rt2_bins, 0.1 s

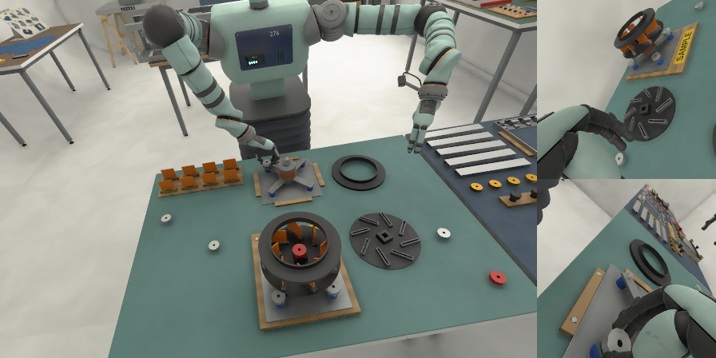R 351 -54 45, -1 0 -100, 26 97 0, 21, tips 13 20 104, 21 52 105, 5 54 105. L 532 333 171, -1 0 -100, -86 51 0, 48, tips 12 -9 104, 20 -69 105, 5 -69 106. Base. Camera 1098 -89 644, -74 3 -67, 13 99 -10

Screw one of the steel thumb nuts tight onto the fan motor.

0 128 128 128 129 128 87 237 128 128 128 128 128 128 128 128 128 127 128 129 128 128 128 104 128 128 128 128 128 128 128 128 128 128 128 128
